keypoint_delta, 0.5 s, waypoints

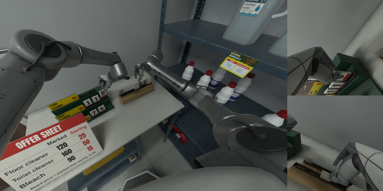R -47 487 629, -22 96 -14, -55 -1 84, 14, tips 15 29 135, 16 72 136, 7 47 80, -11 43 71. L -280 505 520, -42 87 -27, 66 8 -74, 0, tips 17 -43 134, 18 -58 135, 7 -49 68, -11 -47 60. Base. Camera 657, 0 73 68, 100 0 0

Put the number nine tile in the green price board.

R499500500503501497498501504t500500500i500501500m500500500r500500500 L496504500508501494503502502t503472487i505527486m500500500r500501500 B500500500
